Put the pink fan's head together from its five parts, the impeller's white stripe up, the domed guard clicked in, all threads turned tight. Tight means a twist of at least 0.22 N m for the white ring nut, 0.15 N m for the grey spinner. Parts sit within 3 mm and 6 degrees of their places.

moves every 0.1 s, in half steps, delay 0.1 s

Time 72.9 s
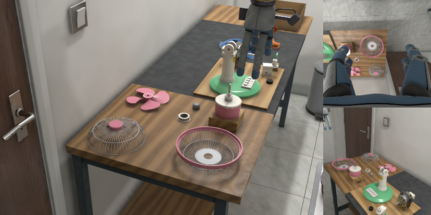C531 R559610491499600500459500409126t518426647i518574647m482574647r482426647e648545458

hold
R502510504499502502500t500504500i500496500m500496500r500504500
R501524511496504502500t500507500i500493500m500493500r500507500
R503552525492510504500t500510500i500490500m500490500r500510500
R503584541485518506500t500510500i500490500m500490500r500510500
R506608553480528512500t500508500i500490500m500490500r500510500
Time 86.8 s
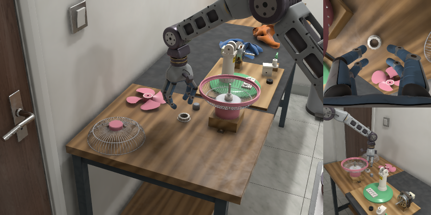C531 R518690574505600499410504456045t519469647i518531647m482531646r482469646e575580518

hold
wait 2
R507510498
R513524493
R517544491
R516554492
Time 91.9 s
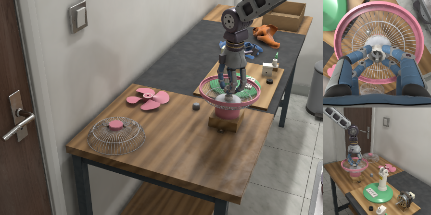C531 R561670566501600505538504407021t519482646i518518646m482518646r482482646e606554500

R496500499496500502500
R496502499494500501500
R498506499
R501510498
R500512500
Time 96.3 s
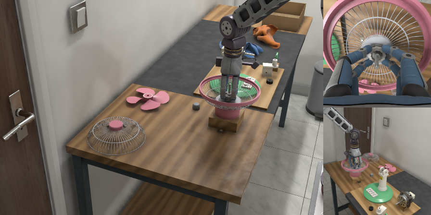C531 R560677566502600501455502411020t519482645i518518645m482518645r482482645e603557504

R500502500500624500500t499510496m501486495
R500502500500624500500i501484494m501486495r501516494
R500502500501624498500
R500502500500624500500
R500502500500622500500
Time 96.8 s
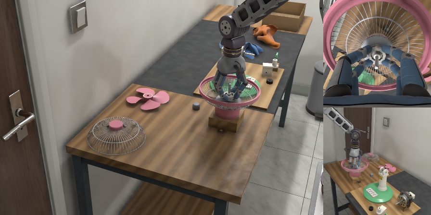C531 R560677566502600499400502498020t519482645i518518645m482518645r482482645e603557505

R500502500500622500500
R500502500500624500500
R500502500500624500500
R500502500500622500500
R500502500500622500500
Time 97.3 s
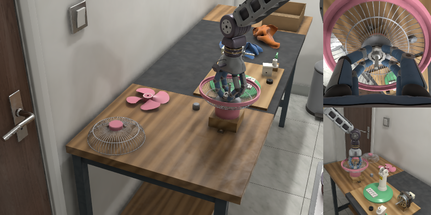C531 R560677566500600498442502581020t519482645i518518645m482518645r482482645e603557505

R500502500500624500500
R500502500500624500500
R498502499501624498500
R498502499501622498500
R498502499500622500500
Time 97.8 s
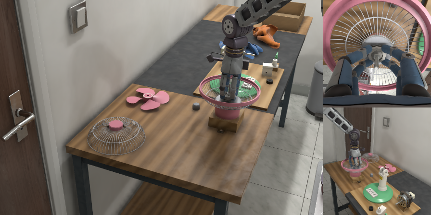C531 R560677566498600499554502584019t519482645i518518645m482518645r482482645e604557504

R500502500500622500500
R500502500500624500500
R500502500501624498500
R500502500501624498500
R500502500501622498500
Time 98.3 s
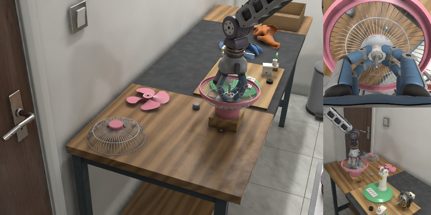C531 R560677566498600501600502493020t519482645i518518645m482518645r482482645e604556504

R500502500502614501500
R500502500502576501500
R500502500500532500500
hold
hold
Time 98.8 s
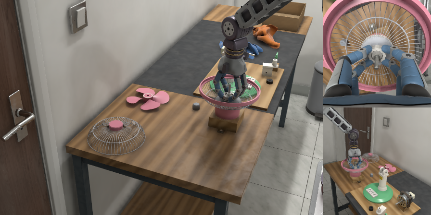C531 R560677566499600502574502433020t519482645i518518645m482518645r482482645e604556503

R500502500500496500500t499508497i501488496m501489496r501512496
R500502500500492500500t500503499i500496499m500496499r500504499
R500502500500490500500t500499500i500501500m500501500r500499500
R500502500500490500500
R500502500500486500500t500499500m500501500
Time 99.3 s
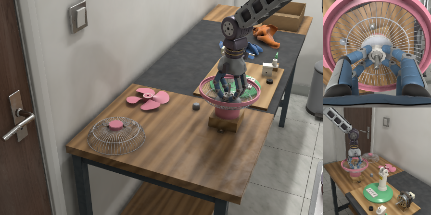C531 R560677566499600502577502437022t519481645i518519646m482519645r482480646e604556503

R500502500500478500500t500499500i500501500m500501500r500499500
R502502501500458500500t500497500i500502500m500503500r500497500
R502500501498436499500t499495500i500504500m500505500r500496500
R500500500498410499500m500505500r500496500
R499500502498392499500t500498500i500502500m500504500r500499500
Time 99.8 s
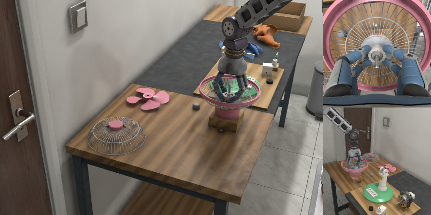C531 R560677566499600502592502461028t519477645i518522646m482521645r482477646e604556504

R499498502498382499500i500502500m500502500r500499500
R499498502498380499500t500499501i500502501m500502501r500499501
R500498500500380500500r500498501
R500498500500380500500i500502501
R500498500500380500500t500499500i500501500
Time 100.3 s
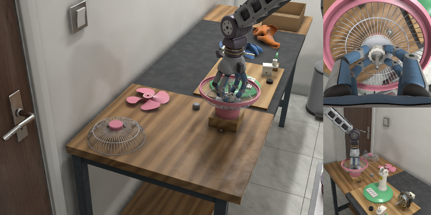C531 R560677566499600500576500565035t519474646i518526647m482526646r482474646e604556504

R500500500498380499500
R500500500500380500500
R500500500500380500500
R500500500500380500500
R500500500500380500500
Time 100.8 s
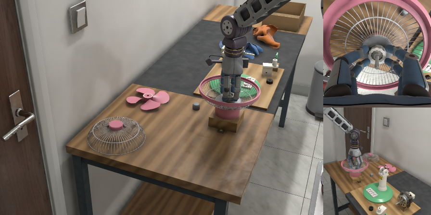C531 R560677566500600500492500600037t519474646i518526647m482526646r482474647e604556504

R500500500499378502500
R500500500498380499500
R500500500498380499500
R500500500500380500500
R502500501499380502500
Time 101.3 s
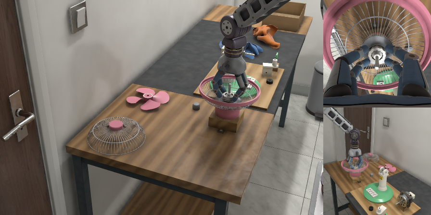C531 R560677566500600500405500532037t519474646i518526647m482526646r482474647e604557504

R500500500500380500500
R500500500500380500500
R498500499500380500500
R500500500500380500500
R500500500500380500500
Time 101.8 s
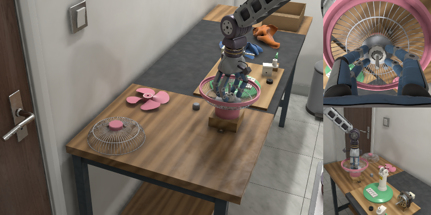C531 R560677566500600500418500442037t519474646i518526647m482526646r482474647e604556504

R500500500498380499500
R500500500498380499500
R500500500499378502500
R500500500499386502500
R500500500500426500500
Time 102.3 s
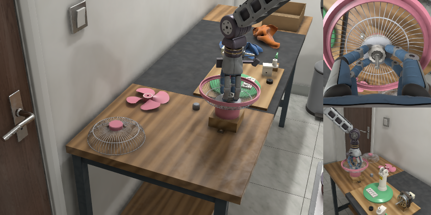C531 R560677566500600500510500401037t519474646i518526647m482526646r482474647e604557504

hold
hold
R500500500500500500500
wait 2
R500500500500504500500t500501500i500498500m500499500r500502500
R500500500500508500500t500504500i500495500m500496500r500505500
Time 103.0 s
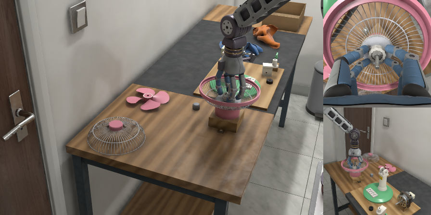C531 R560677566500600500542500409037t519474646i518526647m482526646r482474647e604556504

R500500500500512500500t500508500i500492500m500492500
R500500500500518500500i500495500m500491500r500505500
R500500500500538500500i500495500m500496500r500505500
R500502500500560500500t500501499i500497499r500503499
R500502500500588500500t500505498i500491497m500492497r500509497
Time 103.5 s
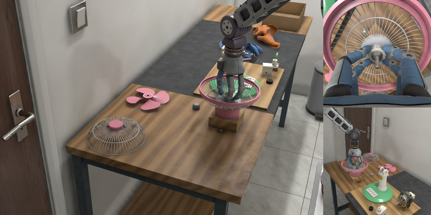C531 R560677566500600500527500404025t519480647i518521647m482520647r482479647e604556504

R500502500500610500500t500508497i500488496m500488496r500512496
R500502500500620500500r500511496
R500502500501622498500t500508498i500487496m500488496r500512496
R500502500501622498500t500509497i500486495m500487495r500514495
R500502500500622500500t500510496i500484494m500485494r500515494
